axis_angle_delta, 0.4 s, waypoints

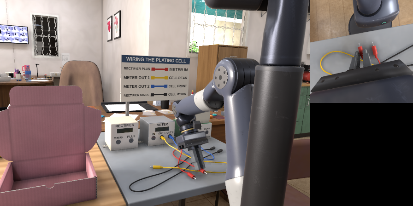R 378 -57 32, -51 -8 -86, -14 99 -1, 12. Base. Camera -258 402 396, 90 -39 -18, -39 -92 3

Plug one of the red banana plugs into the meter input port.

position: 1.3 0.3 4.2; rotation: 0.01 -0.01 1.00 11.4; gripper: 0.0
